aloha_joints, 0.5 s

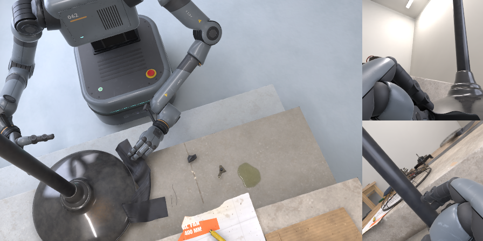R joints -8 30 19 129 77 -47 49, 542 -270 221, 35 92 -18, 94 -34 9, 96, tips 17 -13 122, 29 106 124, 6 107 125, -18 107 121. L joints 22 40 -61 100 65 32 9, 558 -27 37, 40 -88 -26, -61 -5 -79, 0, tips 17 -35 124, 24 -50 125, 6 -53 125, -13 -40 67. Torso joints 152. Camera 1102 163 1302, -44 1 -90, 27 95 -12
[0.390, 0.695, -1.059, 1.746, 1.138, 0.558, 0.153, 0.00, 0.017, -0.035, 0.124, 0.024, -0.050, 0.125, 0.006, -0.053, 0.125, -0.013, -0.040, 0.067, -0.135, 0.520, 0.323, 2.254, 1.342, -0.828, 0.854, 1.00, 0.017, -0.013, 0.122, 0.029, 0.106, 0.124, 0.006, 0.107, 0.125, -0.018, 0.107, 0.121, 0.152]

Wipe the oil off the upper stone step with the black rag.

[0.385, 0.694, -1.063, 1.745, 1.133, 0.565, 0.154, 0.00, 0.019, -0.056, 0.117, 0.023, -0.039, 0.120, 0.006, -0.041, 0.120, -0.013, -0.040, 0.065, -0.135, 0.520, 0.323, 2.254, 1.342, -0.828, 0.854, 1.00, 0.017, -0.013, 0.122, 0.029, 0.106, 0.124, 0.006, 0.107, 0.125, -0.018, 0.107, 0.121, 0.152]
